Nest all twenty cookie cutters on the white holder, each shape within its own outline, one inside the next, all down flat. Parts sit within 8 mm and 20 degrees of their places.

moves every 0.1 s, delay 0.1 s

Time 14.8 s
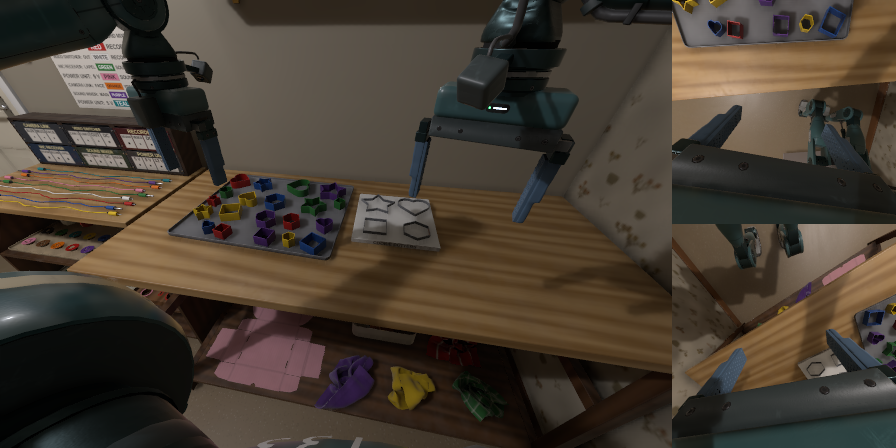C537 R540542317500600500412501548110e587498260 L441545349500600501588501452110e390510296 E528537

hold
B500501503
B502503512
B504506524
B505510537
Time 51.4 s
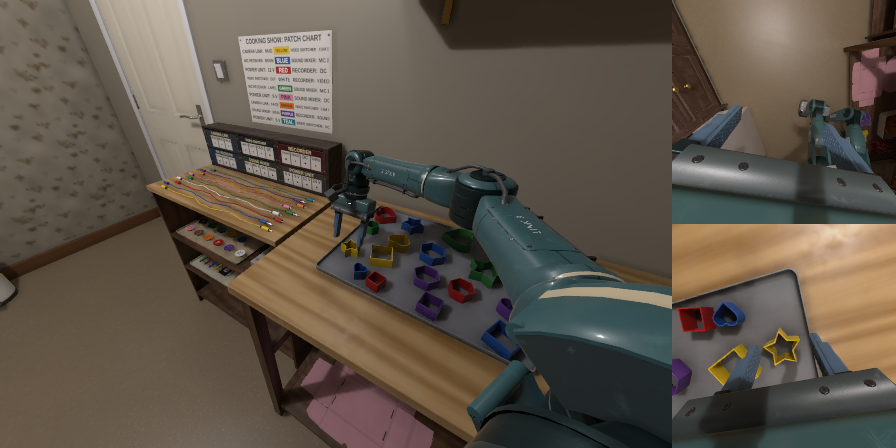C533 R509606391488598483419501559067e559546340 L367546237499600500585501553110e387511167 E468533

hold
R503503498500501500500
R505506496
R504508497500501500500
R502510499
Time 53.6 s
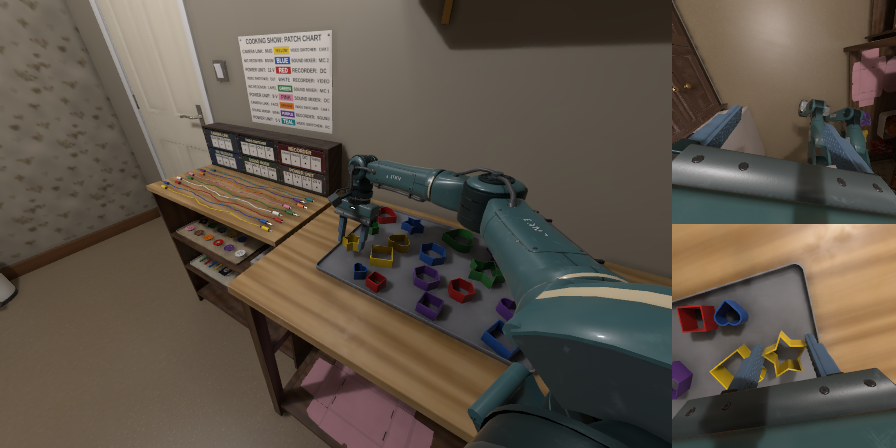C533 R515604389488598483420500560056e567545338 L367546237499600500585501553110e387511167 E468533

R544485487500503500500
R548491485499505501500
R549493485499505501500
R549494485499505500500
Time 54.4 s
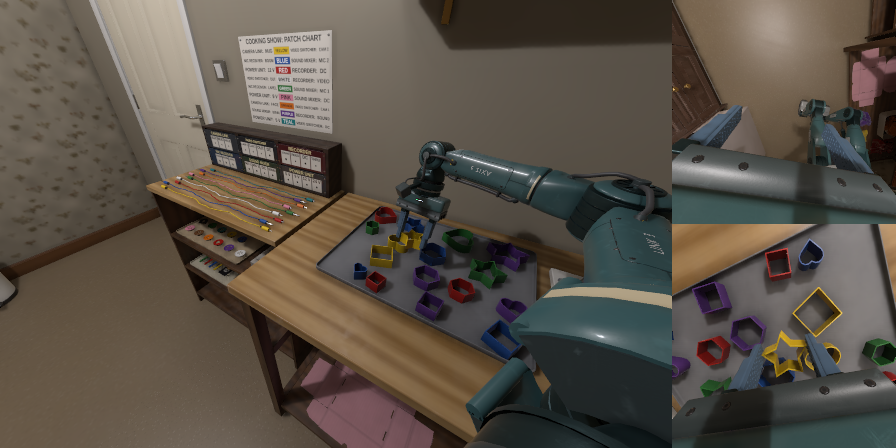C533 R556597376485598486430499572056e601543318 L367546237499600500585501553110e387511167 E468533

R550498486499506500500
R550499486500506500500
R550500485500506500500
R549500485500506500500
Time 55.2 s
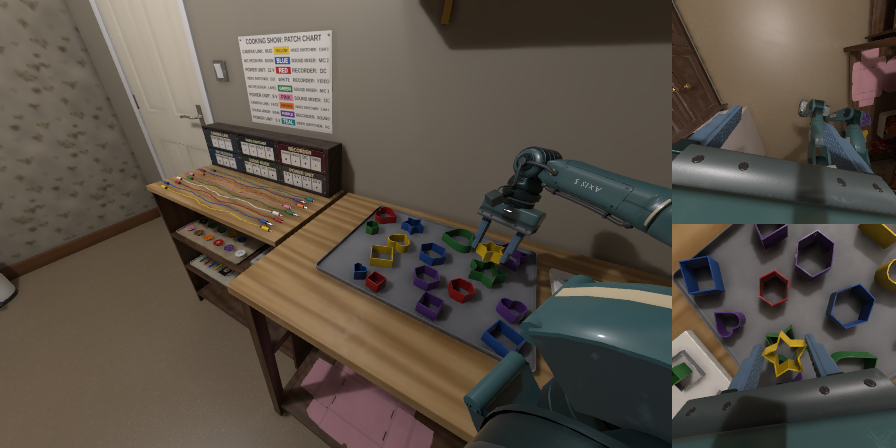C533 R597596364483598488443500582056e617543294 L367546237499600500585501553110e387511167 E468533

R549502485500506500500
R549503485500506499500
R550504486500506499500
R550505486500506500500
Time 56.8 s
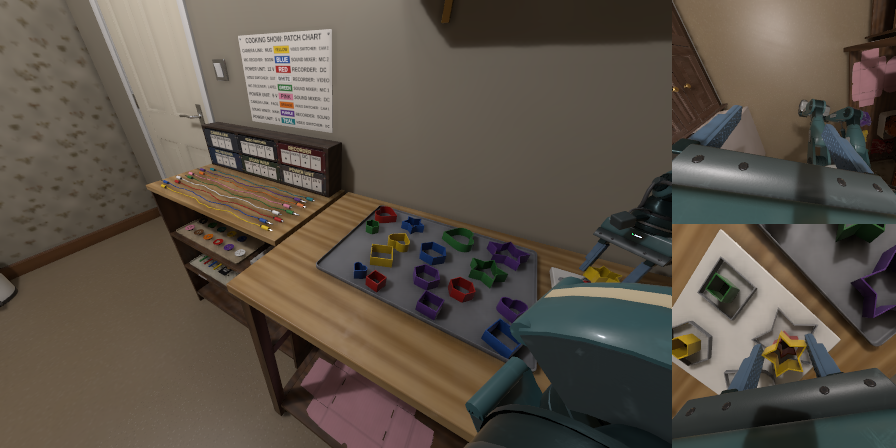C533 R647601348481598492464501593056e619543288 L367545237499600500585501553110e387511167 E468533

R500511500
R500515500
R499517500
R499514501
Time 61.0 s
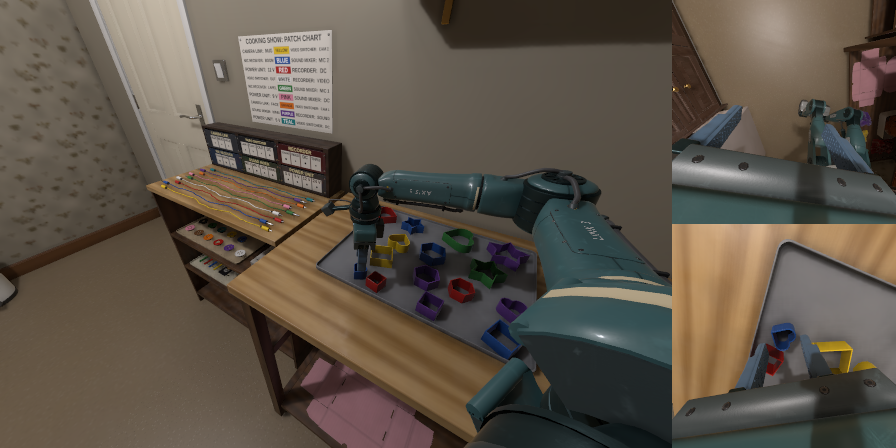C533 R515607369500600499504501600044e581545333 L367546237499600500585501553110e387511167 E468533

R500500500500500500500
hold
R500501500
R500506501
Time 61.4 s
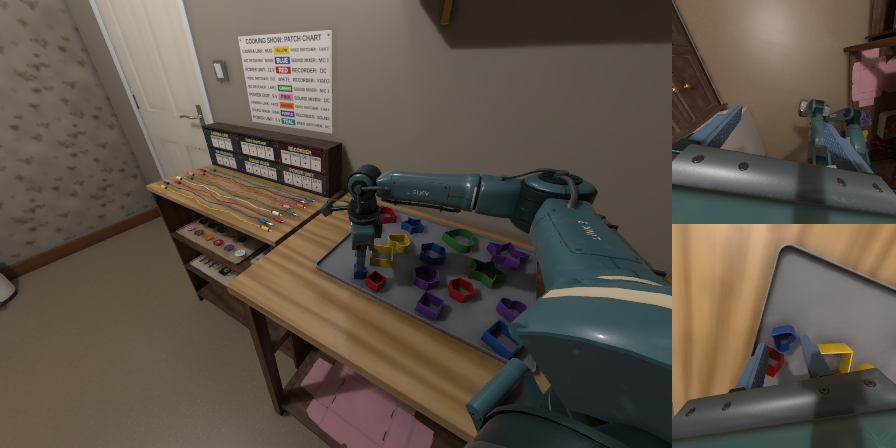C533 R515607369500600499504501600044e580545333 L367546237499600500585501553110e387511167 E468533

R500512501
R500517501
R500517500
R500512500
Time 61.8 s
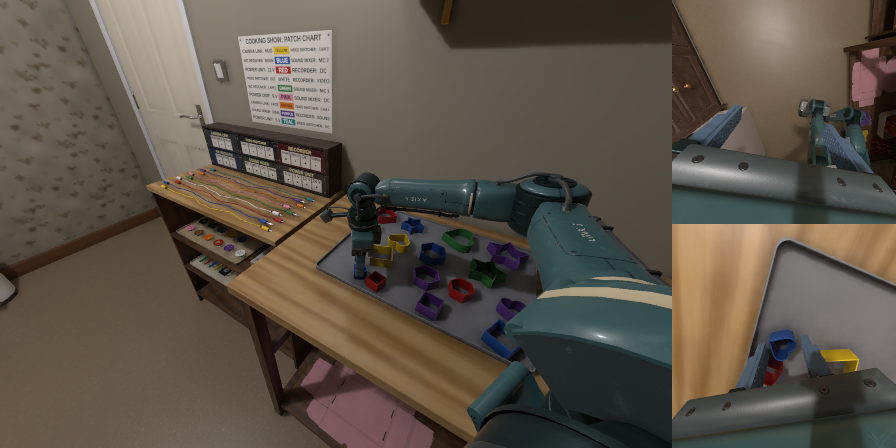C533 R515613369500600499504501600044e580547333 L367546237499600500585501553110e387511167 E468533

R500506500
R500503500
hold
hold
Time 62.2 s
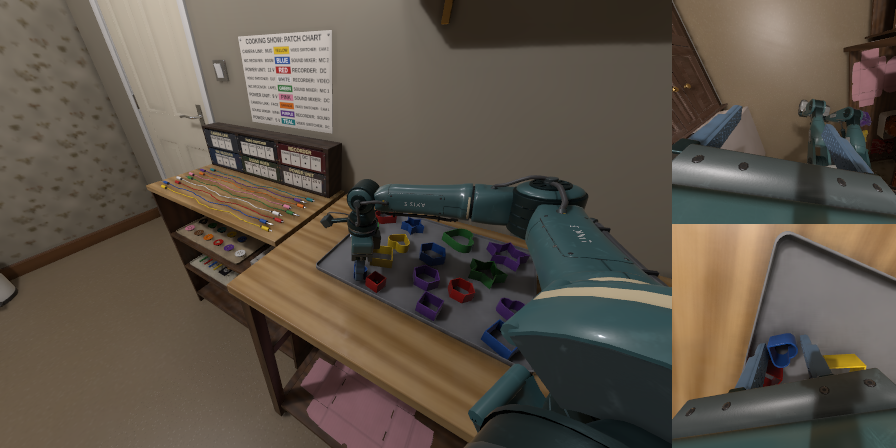C533 R515615369500600499504501600044e580547333 L367546237499600500585501553110e387511167 E468533

R500500500500500500481
hold
hold
hold
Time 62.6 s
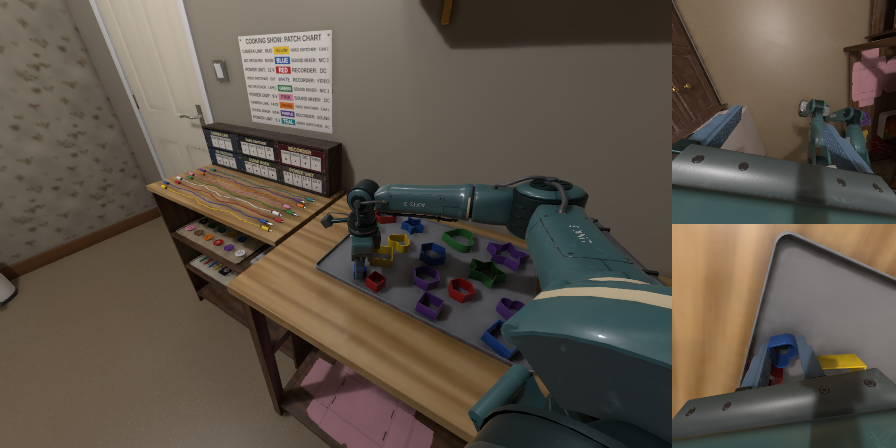C533 R515615369500600499504501600033e580547333 L367546237499600500585501553110e387511167 E468533

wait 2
R500489500
R502478499
R512472497
R524471494
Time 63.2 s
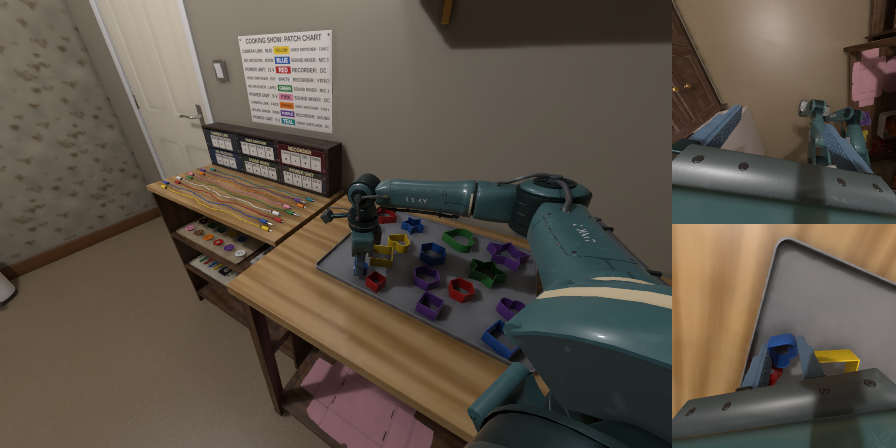C533 R516609369500600500504500600033e582545332 L367546237499600500585501553110e387511167 E468533

R537477492
R547485490500499500500
R552491488500498500500
R553493488500497500500
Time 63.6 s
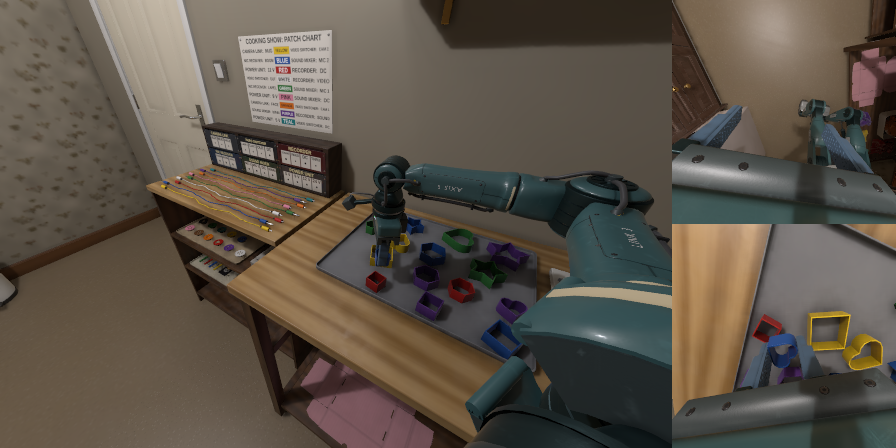C533 R536599365500600500503500600033e598543321 L367546237499600500585501553110e387511167 E468533

R553495488
R553496488499498499500
R552496489499497499500
R552497489500497500500
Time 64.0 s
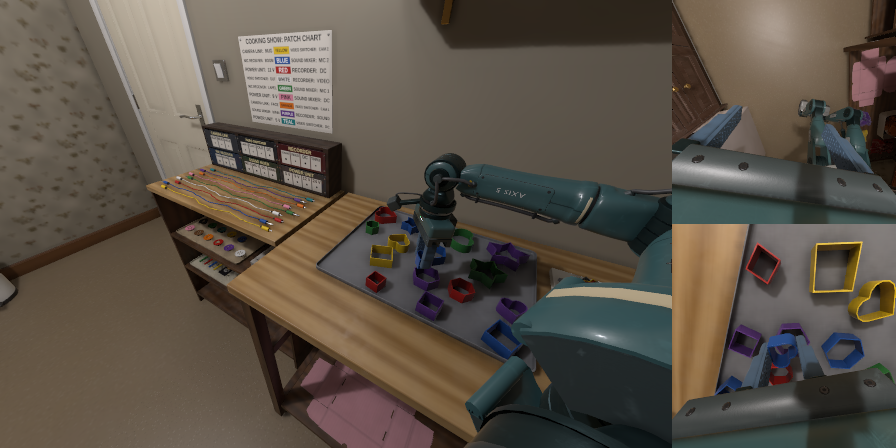C533 R557597360500600500499500600033e611543305 L367546237499600500585501553110e387511167 E468533

R553498488500497500500e522502462
R553499488500497500500e517504463 Le500501500
R553499489500497500500e514503464
R553499489e511502467
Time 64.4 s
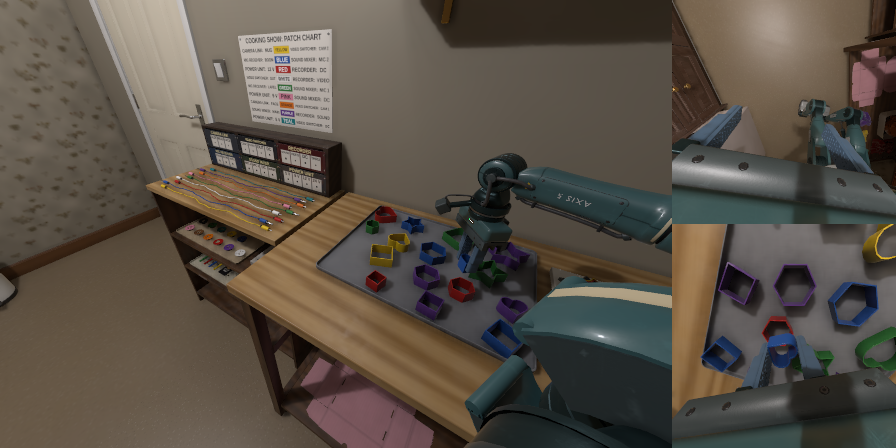C533 R580596355499600500494500600033e619543288 L367546237499600500585501553110e387511167 E468533

R554500488500498499500e509503468
R553500488500497499500
R553501488500497500500
R553501489500497500500
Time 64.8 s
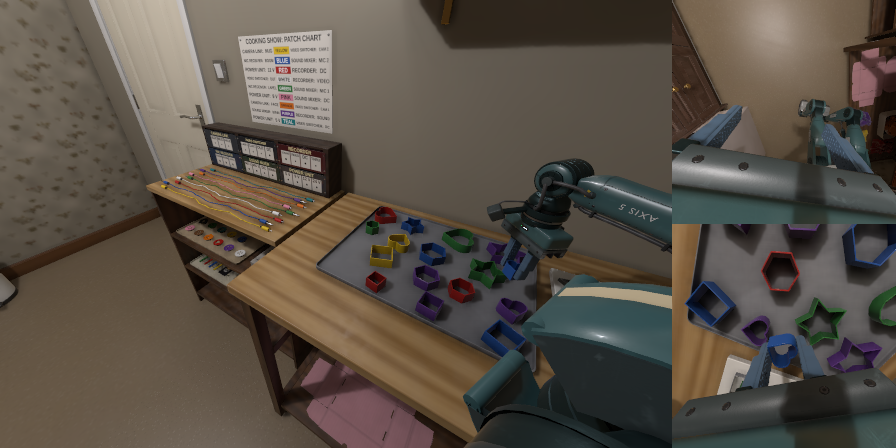C533 R603596349500600500491500600033e622544275 L367546237499600500585501553110e387511167 E468533

R553501489
R553502488500498499500e502501485
R553502488500497499500e500502488
R553502488501497499500e501501493
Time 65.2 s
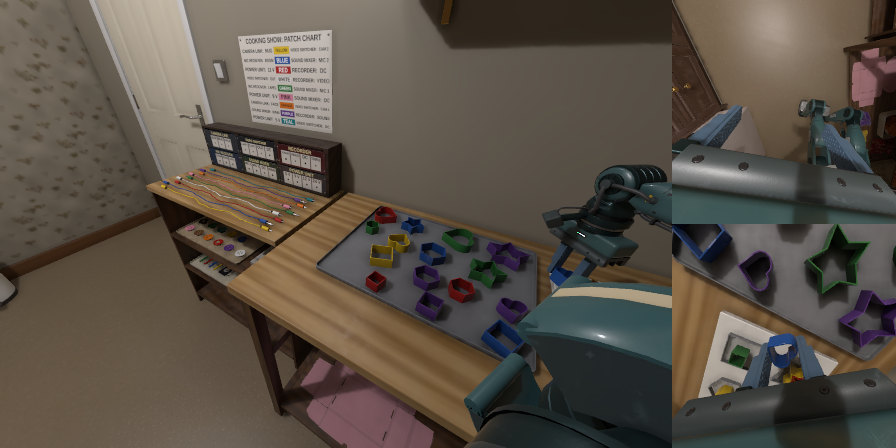C533 R627596344500600500487500599033e623544269 L367546237499600500585501553110e387510167 E468533

R553503489501497499500e500501496
R553504488500497499500
R552505489500497499500
R551506489500498499500
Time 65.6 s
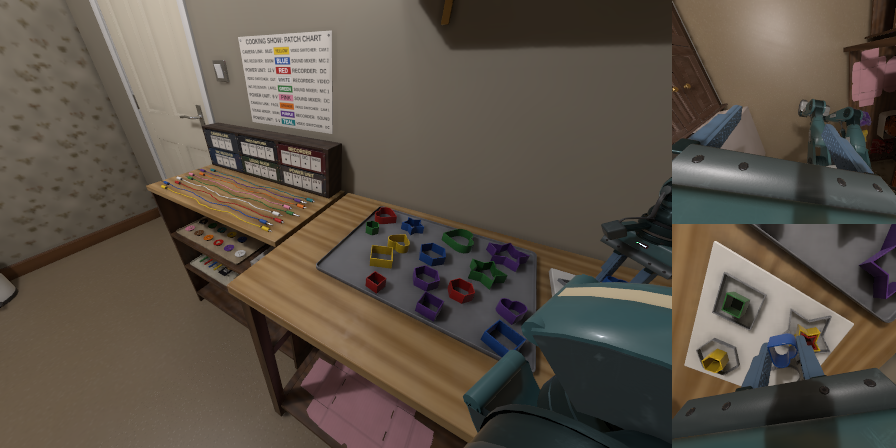C533 R650599339500600500482500598033e623545269 L367547237499600500585501553110e387511167 E468533

R547505490500498499500
R541505492500497499500
R532505494
R522504497500498499500
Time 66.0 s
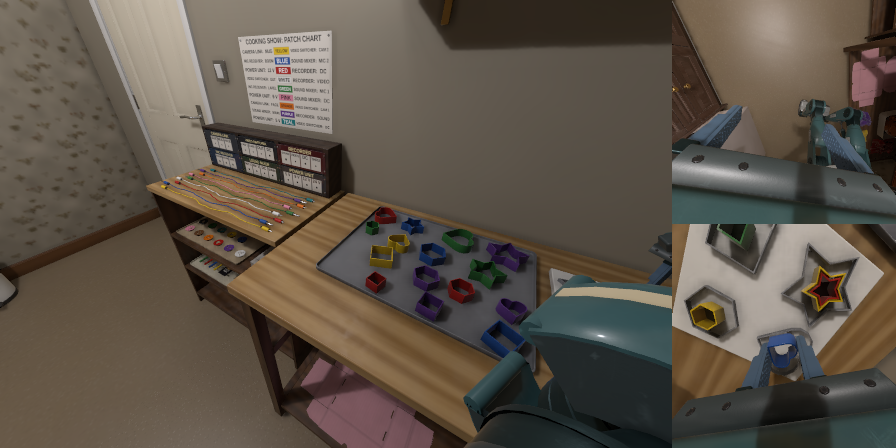C533 R669601334500600500479500598033e622545277 L367547237499600500585501553110e387511167 E468533

R511502499
hold
hold
hold
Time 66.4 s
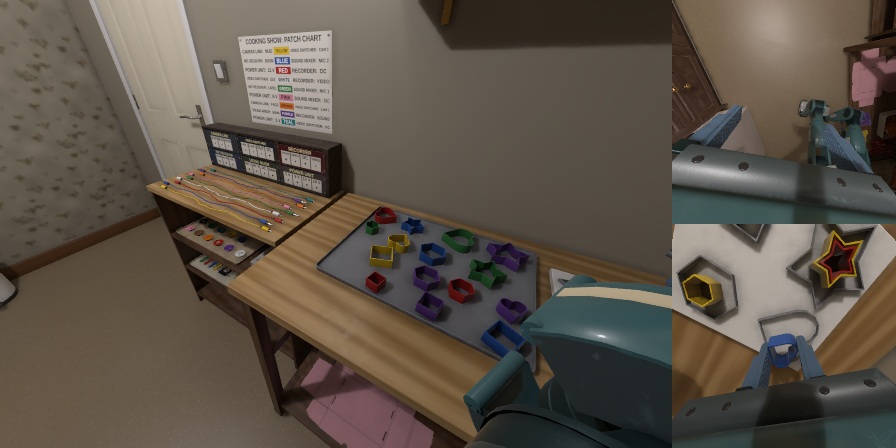C533 R673602334500600500477500597033e621545279 L367547237499600500585501553110e387511167 E468533

R500508501
R500515501499501500500
R500519502
R500519501
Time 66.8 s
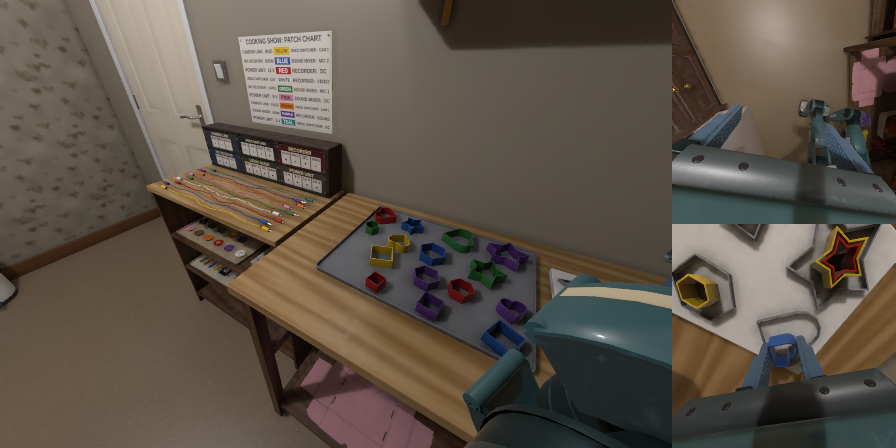C533 R674606334500600499478501598033e621546281 L367546237499600500585501553110e387511167 E468533

R500514500
R500508500e500507502
hold
hold
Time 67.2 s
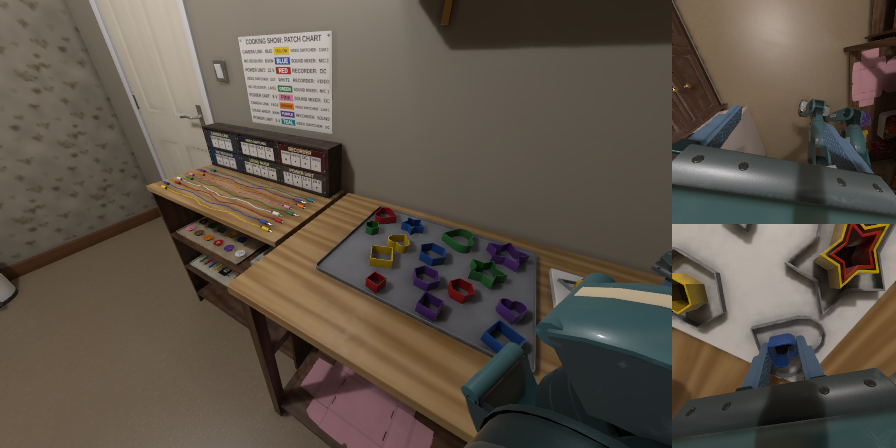C533 R673612334500600499478501598033e621549282 L367547237499600500585501553110e387511167 E468533

R500500499
hold
hold
R500500500500500500510
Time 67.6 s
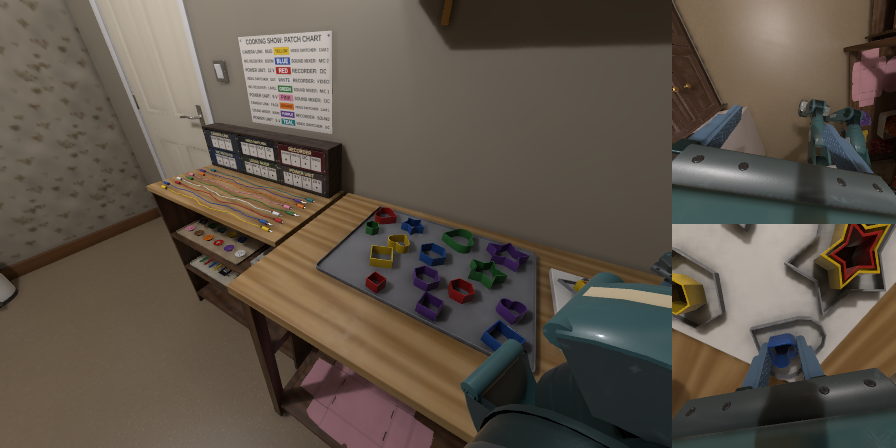C533 R673612334500600499478501598033e621549281 L367547237499600500585501553110e387511167 E468533

R500500500500500500509
hold
hold
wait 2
R500490500
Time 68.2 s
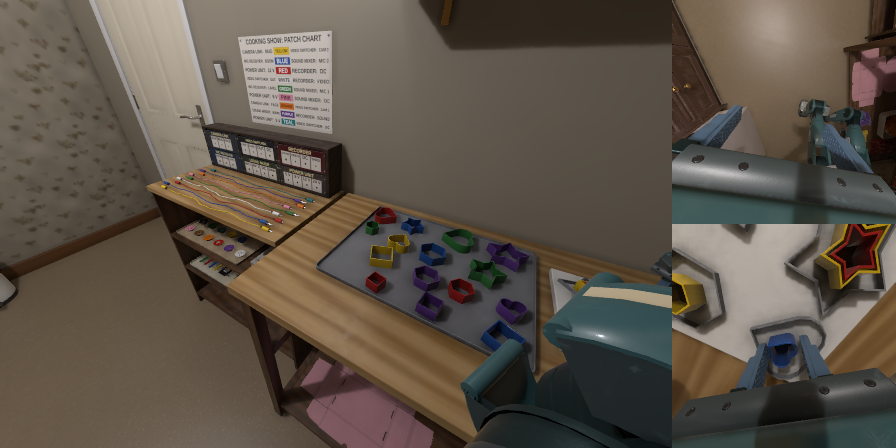C533 R673612334500600499478501598042e621549281 L367547237499600500585501553110e387511167 E468533

R497481500
R482479503499499501500
R466482506499497502500
R455487508500496502500
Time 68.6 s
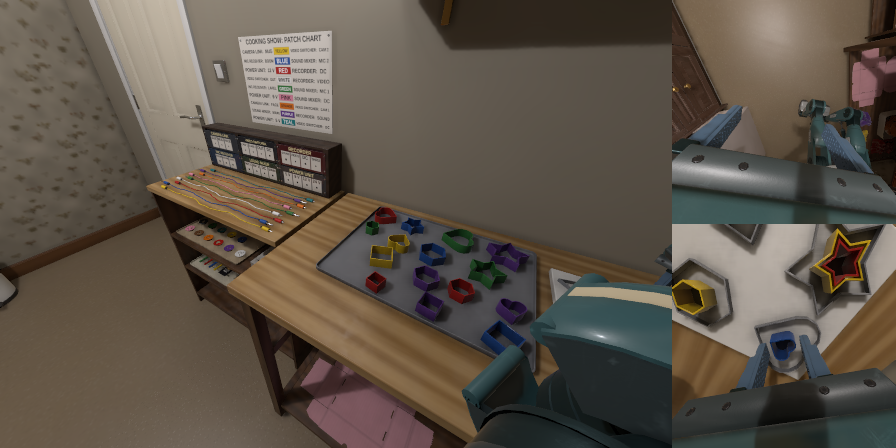C533 R668604335500600498477502597042e622546276 L367547237499600500585501553110e387511167 E468533

R449491508500495502504e503501479
R447494509499494503500e501503486
R447496509499495503500e501501493
R447498509499495503500e500502496
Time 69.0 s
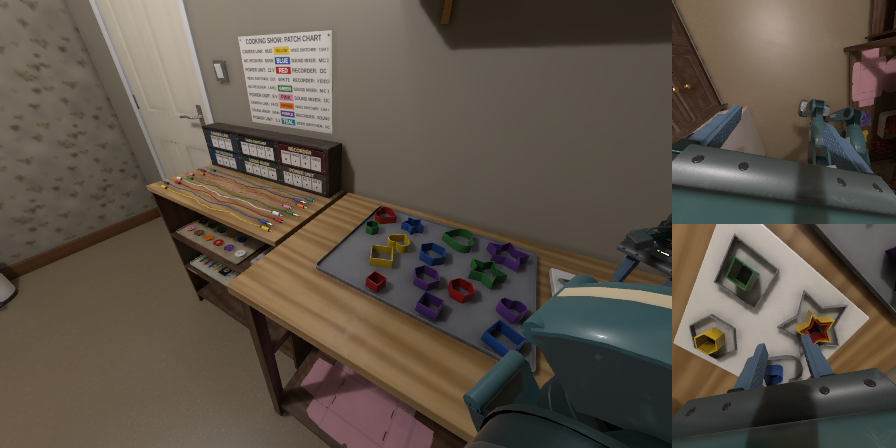C533 R647600339498600498469502595046e623545269 L367546237499600500585501553110e387511167 E468533

R446499509499494503500
R446499510500494503500
R447500509499495503500
R447500509499495503500
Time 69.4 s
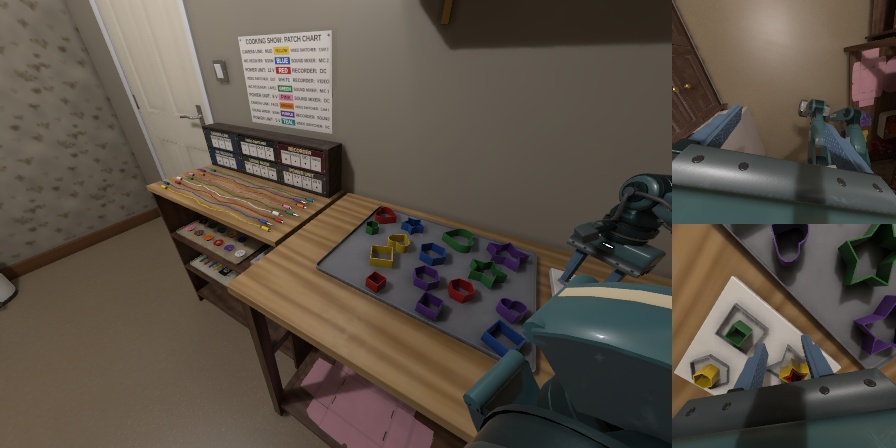C533 R624600343495600497462501592046e623545270 L367546237499600500585501553110e387511167 E468533

R447500509499494503500e498503516
R447500509499494503500e497505519
R447500509499495503500
R447501509499495502500
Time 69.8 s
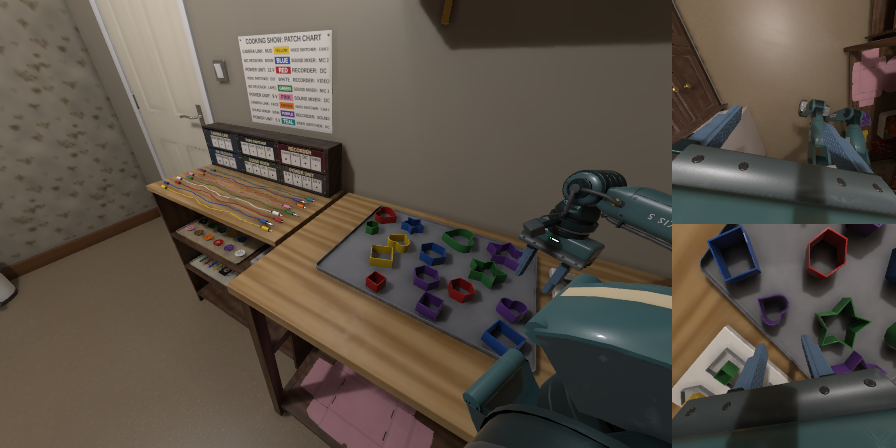C533 R600600347492599494454501589046e622546278 L367546237499600500585501553110e387511167 E468533

R448502509499494502500
R448502509499494502500
R448502508499495502500
R448503508499495502500
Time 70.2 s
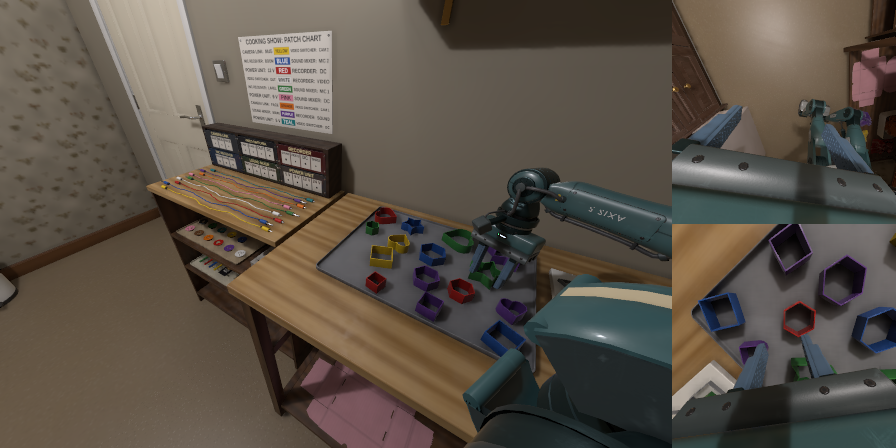C533 R575601351490599492446501584046e618544291 L367547237499600500585501553110e387511167 E468533

R448503509499494503500
R448504509499494503500
R448504509499495502500
R448505508499495502500
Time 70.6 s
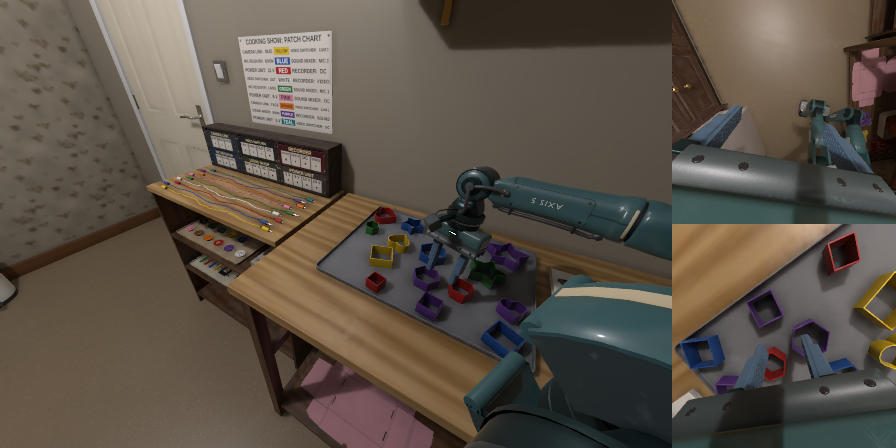C533 R554603354487599489440501580046e610543306 L367547237499600500585501553110e387511167 E468533

R449505508499495502500
R454506507499495502500
R460506507499495502500
R470505505499496501500
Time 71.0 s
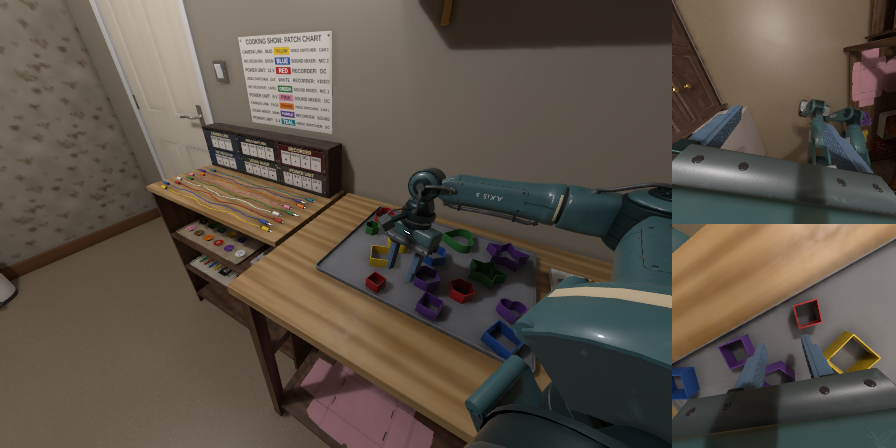C533 R533605358486598486434501575046e598544320 L367547237499600500585501553110e387511167 E468533

R479503504500497501500
R489502502500498501500
hold
R500500500
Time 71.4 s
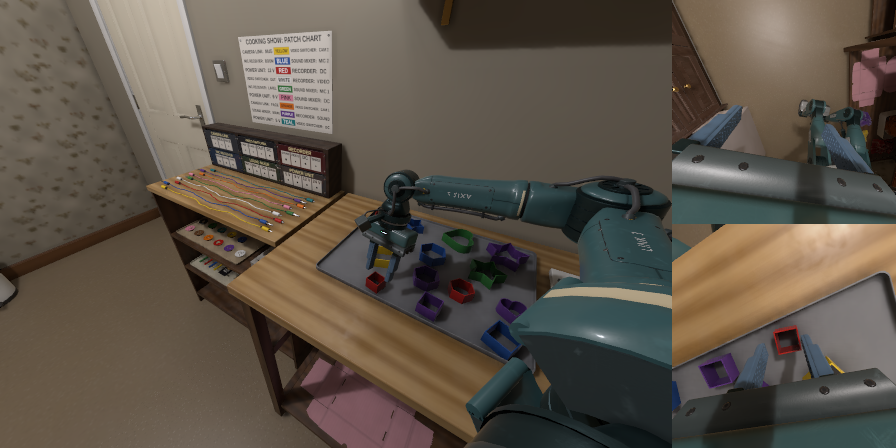C533 R526607359485598485431501572046e594544324 L367547237499600500585501553110e387511167 E468533

hold
R500501500
R499506501
R499512502501500500500
R499517502e499500502
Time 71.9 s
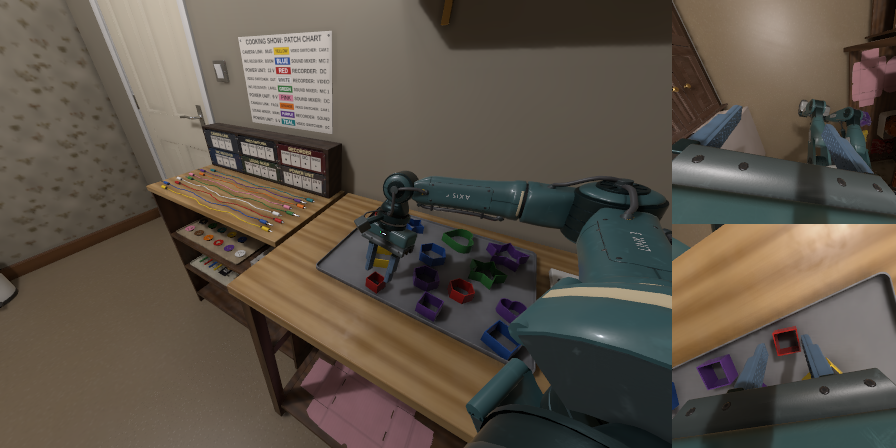C533 R525609359485598485431501572046e594545324 L367547237499600500585501553110e387511167 E468533

R499517501
R499511500
R500506500
R501503500
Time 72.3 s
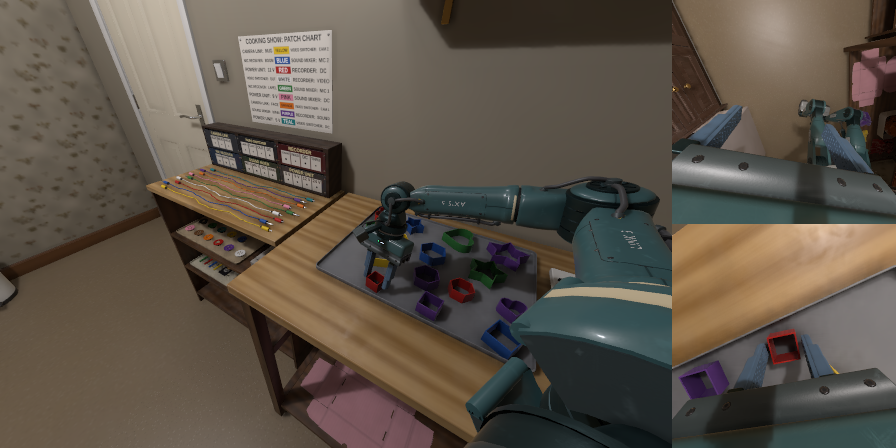C533 R525614359485598485431500572046e593545325 L367546237499600500585501553110e387511167 E468533

hold
hold
R500500500500500500480
hold
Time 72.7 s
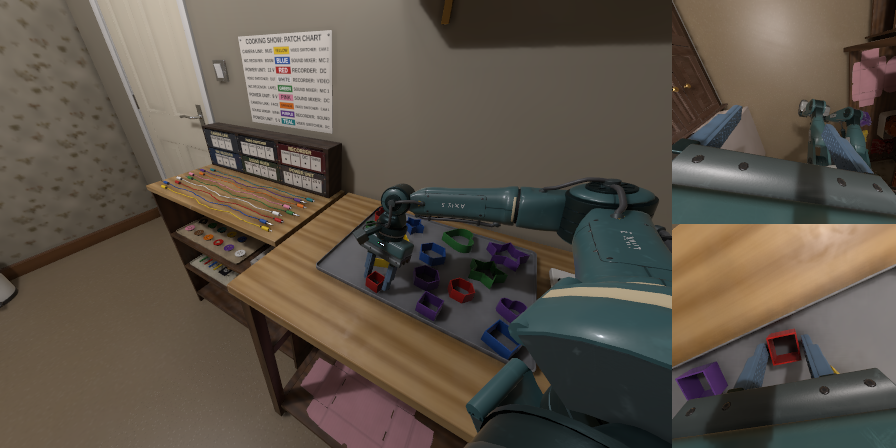C533 R525614360485598486431500572042e593545325 L367546237499600500585501553110e387511167 E468533

hold
hold
hold
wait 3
R500489500
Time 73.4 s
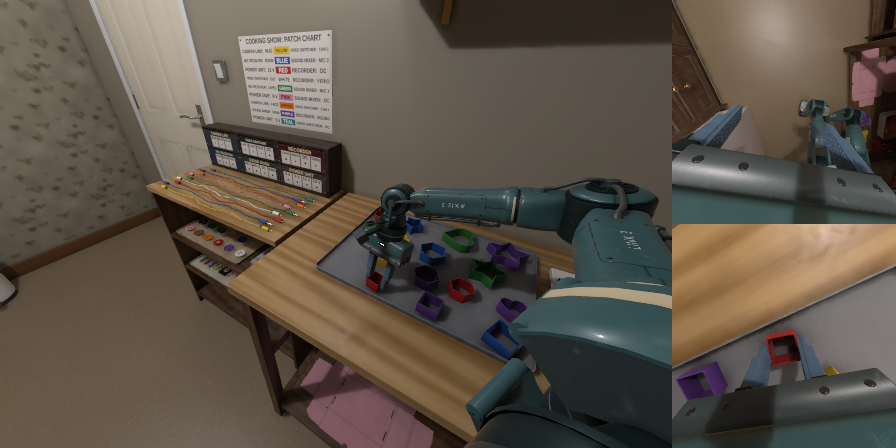C533 R525614360485598485431500572035e593545325 L367546237499600500585501553110e387511167 E468533

R501478499
R510471496
R521470492
R535475488500499501500
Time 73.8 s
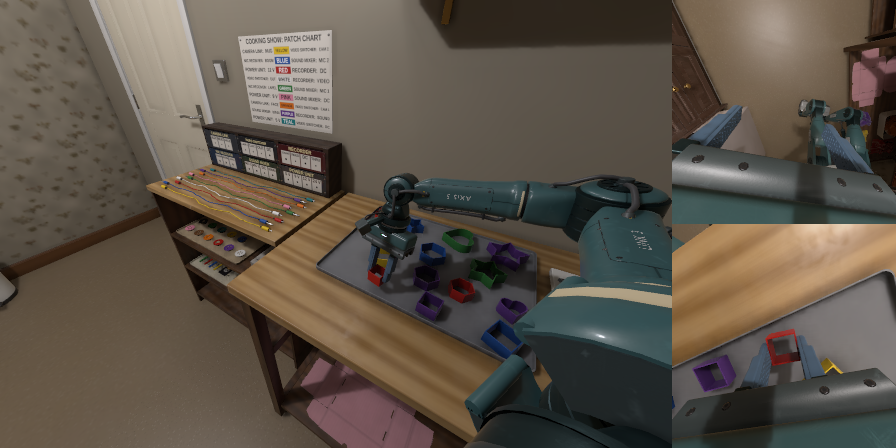C533 R528605358485598486431500572035e598543321 L367546237499600500585501553110e387511167 E468533

R545484485
R549490483499498500500
R550493482499496500500
R550495482500496500500
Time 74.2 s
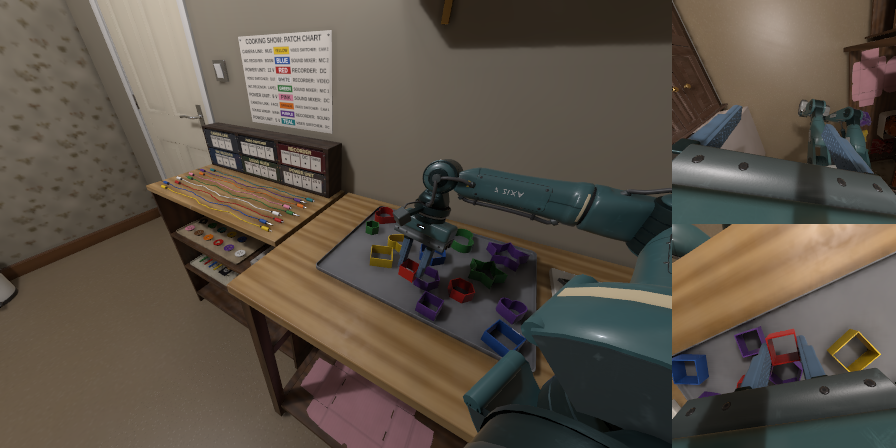C533 R550597351485598485428499570035e611543305 L367546237499600500585501553110e387511167 E468533

R551497482500496499500e520506460
R551498483499496499500e517507462
R550498483499496500500
R551499483500497500500
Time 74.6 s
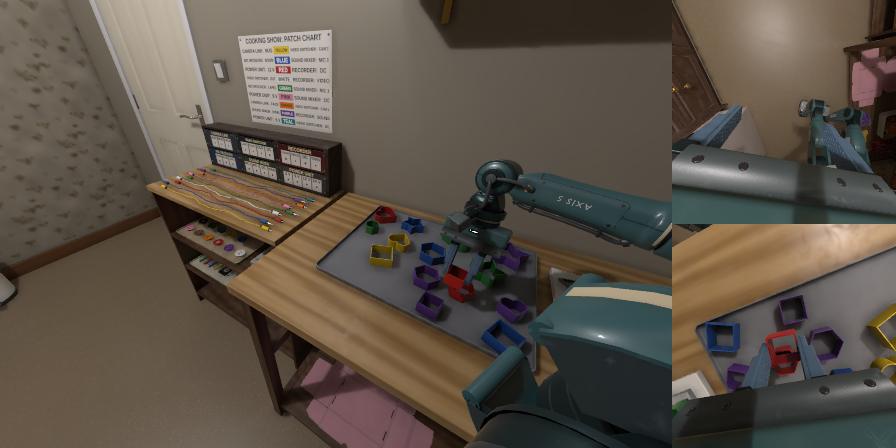C533 R570596344486598484425500566035e619546287 L367546237499600500585501553110e387511167 E468533

R551501482500497499500
R551501483500496499500e507503466
R551502483500496500500e505503468
R550503483500497500500e503498472
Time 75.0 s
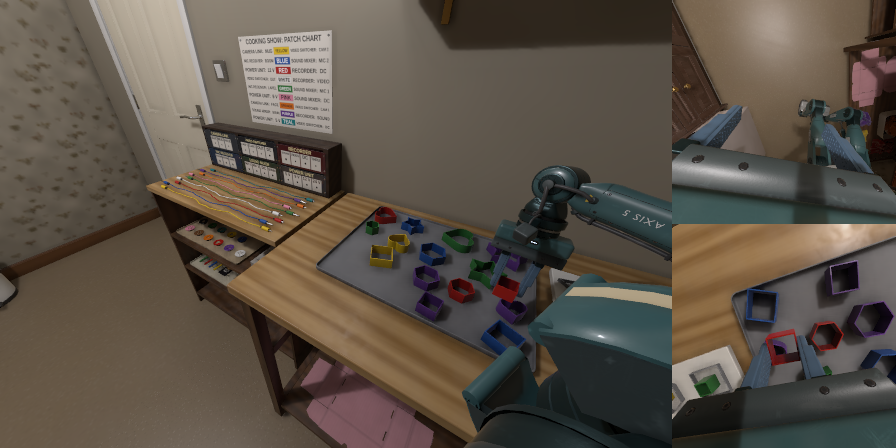C533 R592596336487598484421499562035e623547272 L367546237499600500585501553110e387511167 E468533

R550504482500497499500e502491475
R551505483500496499500
R550506483500496499500
R545506484500497500500
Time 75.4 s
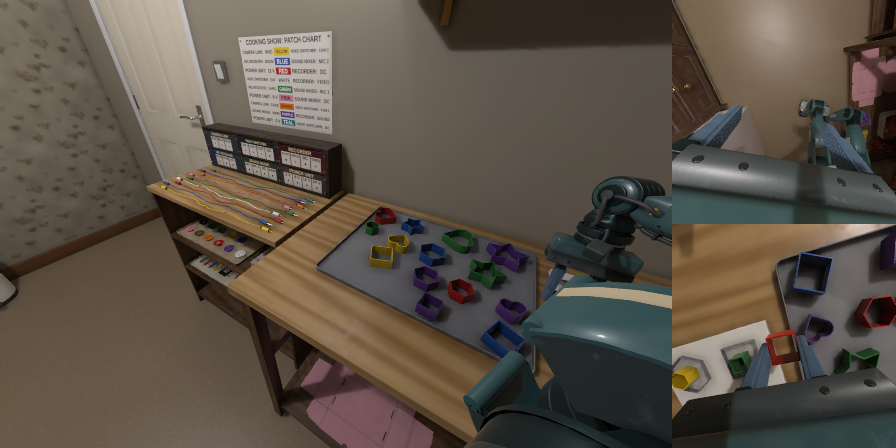C533 R614599328488598483418500557035e623545262 L367547237499600500585501553110e387512167 E468533

R539507486500497500500
R530507490500497499500
R521505493500498499500e500504498
R511503497e500504499
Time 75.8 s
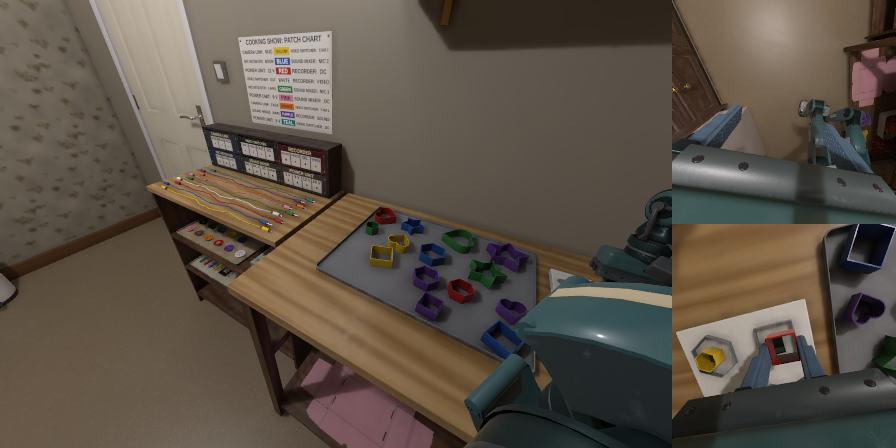C533 R631601322489598482416500554035e623544259 L367546237499600500585501553110e387511167 E468533

R503501499
hold
hold
R500502501500499499500
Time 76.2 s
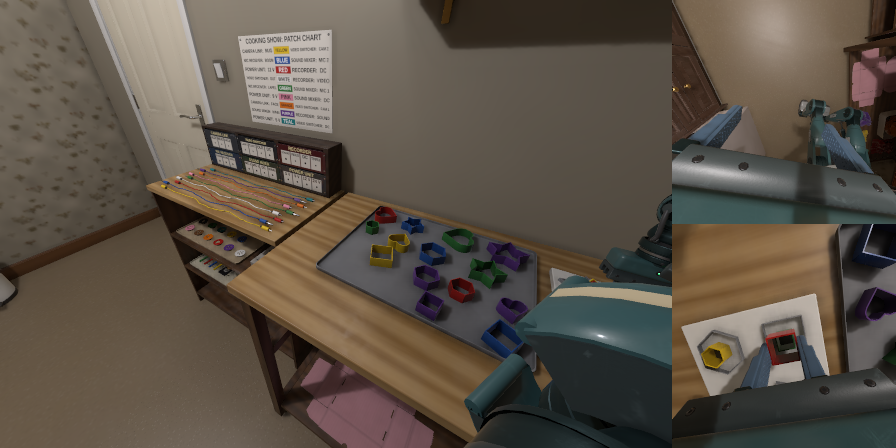C533 R631601322489598482416500554035e623544258 L367546237499600500585501553110e387511167 E468533

R500505501
R500508500499499499500
R500511500
R501516500500500500500
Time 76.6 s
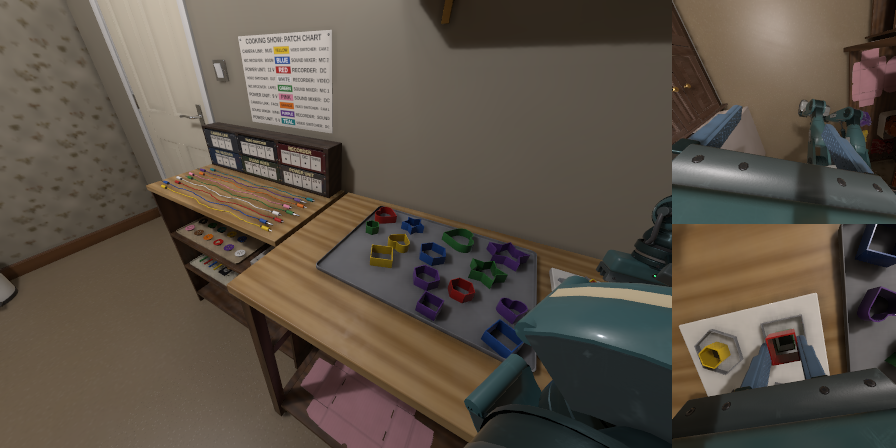C533 R631604322490598481415502552035e623544259 L367546237499600500585501553110e387511167 E468533

R501518501
R500514501
R499508500
hold
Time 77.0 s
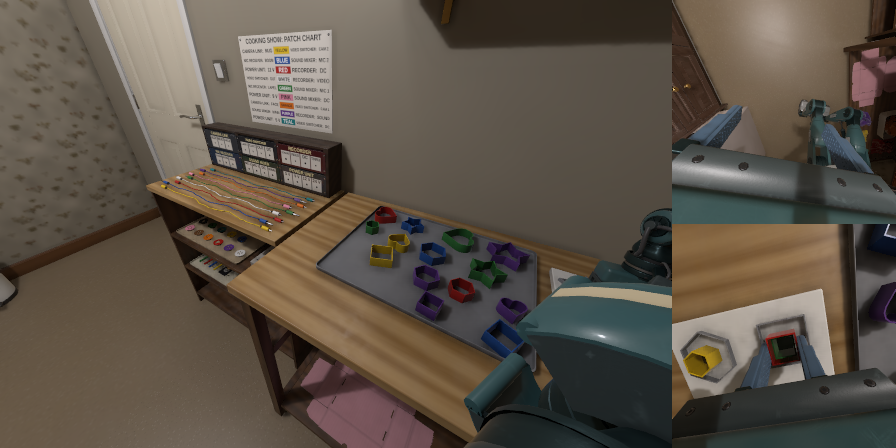C533 R632610322490598481415501552035e623545260 L367546237499600500585501553110e387511167 E468533

hold
hold
R500500500500500500510
R500500500500500500509
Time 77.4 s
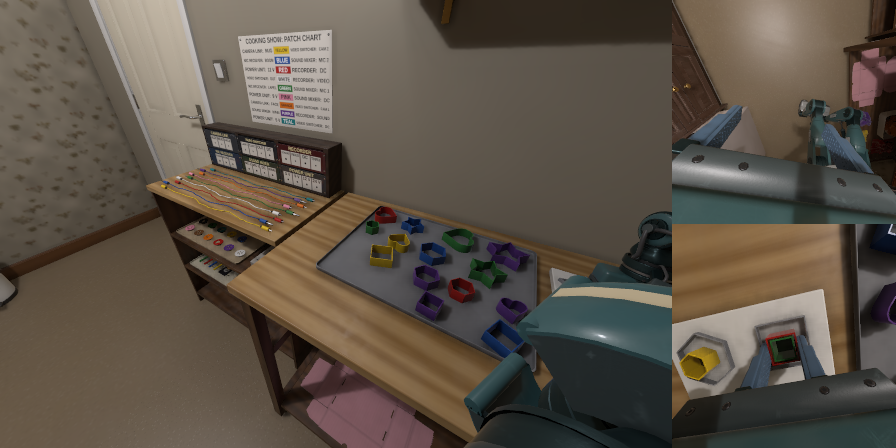C533 R631611322490598482415501552044e623545260 L367546237499600500585501553110e387511167 E468533

hold
hold
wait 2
R500490500
R498479501e500498498
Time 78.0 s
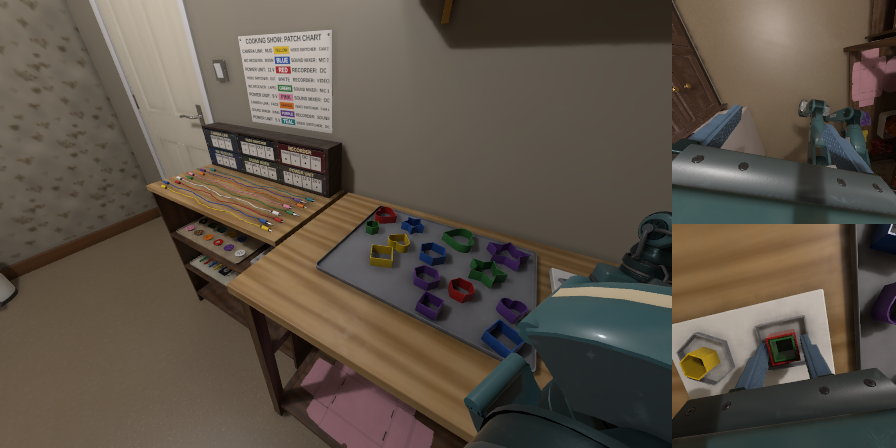C533 R631609322490598481415501552044e623545260 L367546237499600500585501553110e387511167 E468533

R483476504500501500500e500499499
R467479508500502500500
R455485511500502500500
R450491512500503501510
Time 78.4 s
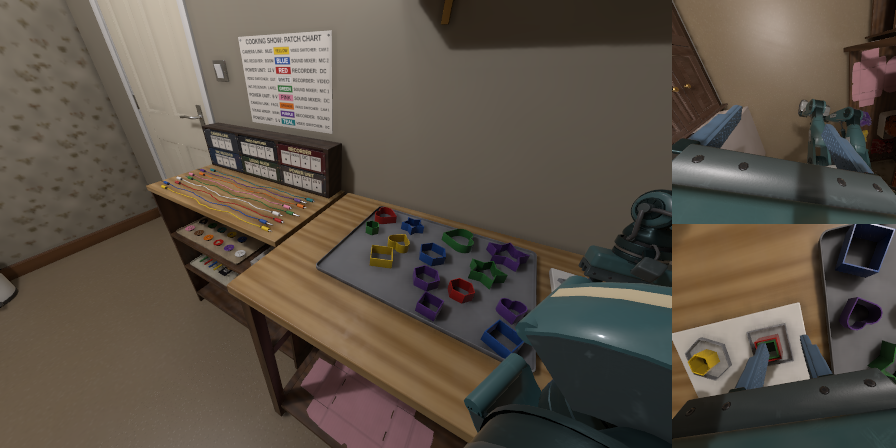C533 R619600326490598482416501554044e623544260 L367546237499600500585501553110e387511167 E468533

R448496512500503501500e500503515
R447499512499503501500e500504518
R447500513499503501500e499502524
R447502513500503500500e498502526
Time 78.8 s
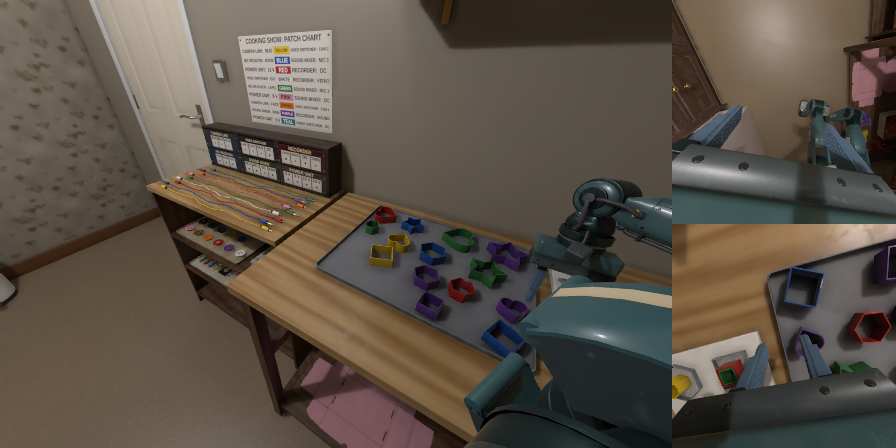C533 R596599331489598482419501558052e623544269 L367546237499600500585501553110e387511167 E468533

R447503512500503500500
R448504512500503501500
R448506513500503501500
R449508512500503501500
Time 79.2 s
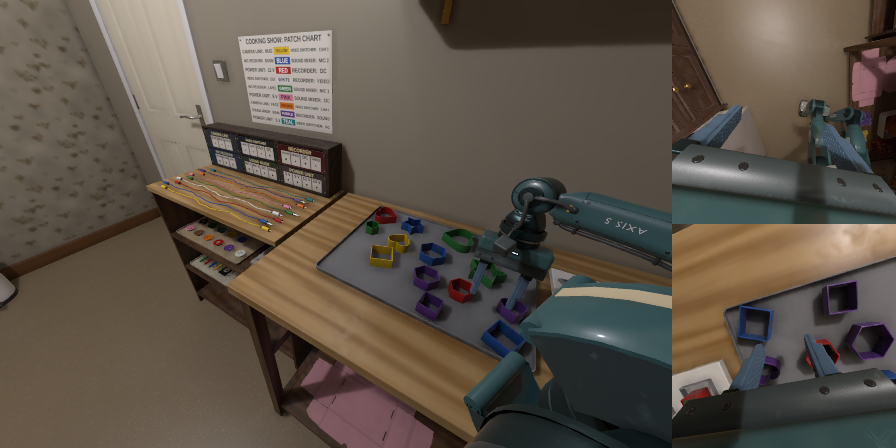C533 R573601337488598483421501562054e620544283 L367546237499600500585501553110e387511167 E468533

R453509511500503501500
R460509510501503500500
R470508508501503500500
R480507505
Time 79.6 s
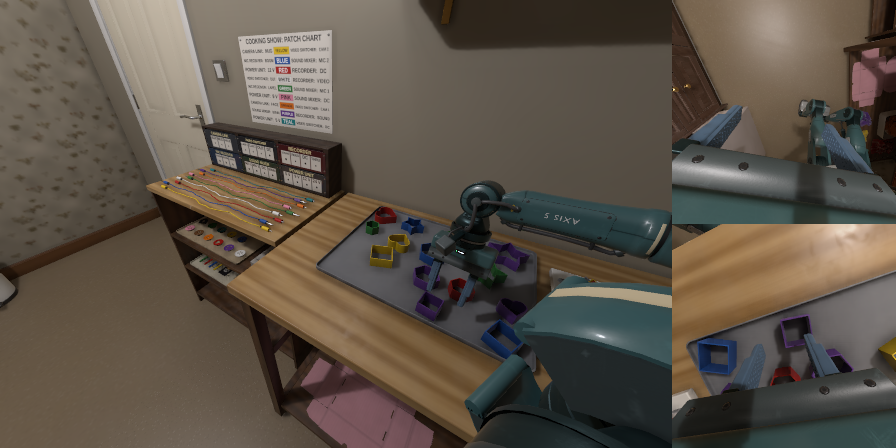C533 R554606341487598484424501565054e615543297 L367546237499600500585501553110e387511167 E468533

R490504502500501501500
R496501501
hold
hold
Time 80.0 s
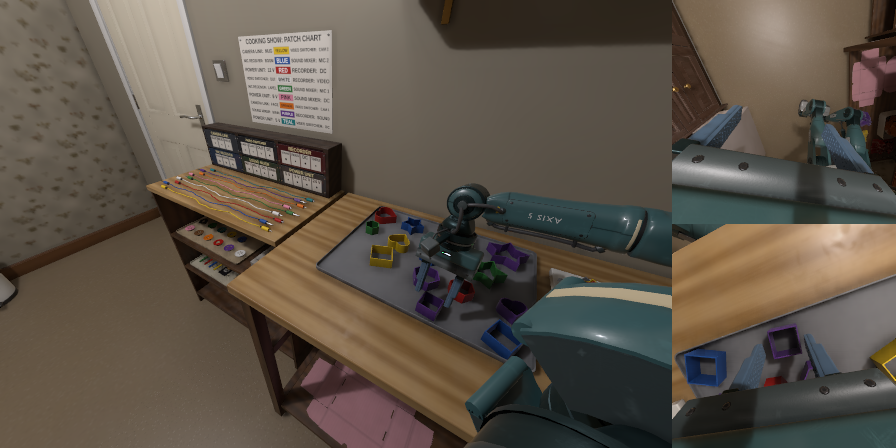C533 R552606342486598484425500566054e614543299 L367546237499600500585501553110e387511167 E468533

R501506500
R501513500
R500517500
R500516500
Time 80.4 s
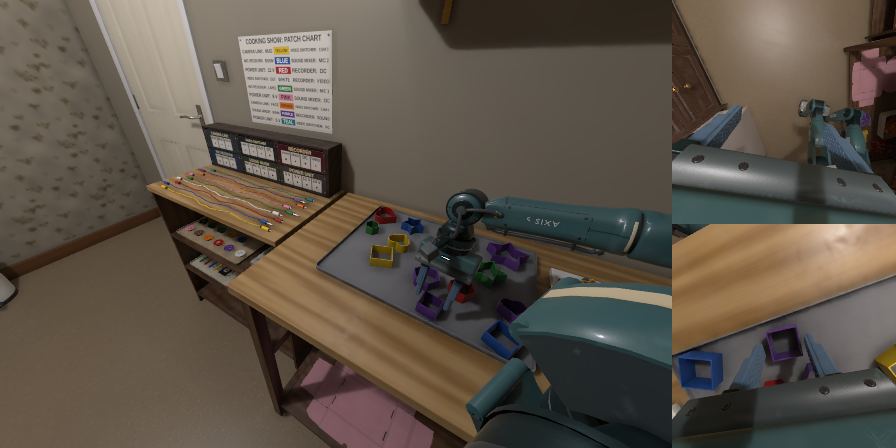C533 R553611342486598484425500566054e614543300 L367546237499600500585501553110e387511167 E468533

R500511500
R500506500
R500503500
hold
